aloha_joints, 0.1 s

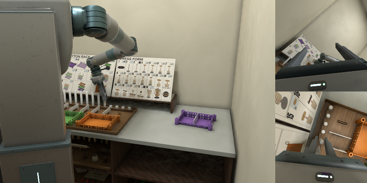R joints 68 34 -94 74 -111 84 -25, 643 -330 85, -10 -26 -96, -94 34 0, 30. L joints -9 21 -24 122 -20 9 94, 524 68 347, 74 -56 37, -57 -25 78, 128. Torso joints 831. Base. Camera -1023 -166 624, 93 -22 -28, -23 -97 0
[-0.149, 0.359, -0.411, 2.122, -0.343, 0.156, 1.638, 1.00, 1.179, 0.593, -1.635, 1.285, -1.945, 1.465, -0.442, 0.23, 0.831, 0.000, 0.000, 0.000]

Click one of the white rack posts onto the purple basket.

[-0.149, 0.359, -0.411, 2.121, -0.343, 0.156, 1.638, 1.00, 1.179, 0.592, -1.635, 1.283, -1.944, 1.464, -0.443, 0.00, 0.831, 0.000, 0.000, 0.000]
